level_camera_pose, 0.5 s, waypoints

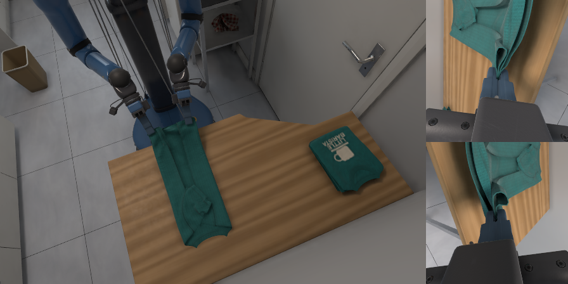R -282 874 473, 42 63 -65, 23 -77 -59, 4. L -135 883 519, 14 63 -76, -23 77 59, 4. Base. Camera 987, -4 90 43, 100 4 0
R429718368542563435523423441004 L466721380514563424477577559004 B500500500

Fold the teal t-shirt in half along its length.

R433706359535580452530442424000 L470709370507580441470559575000
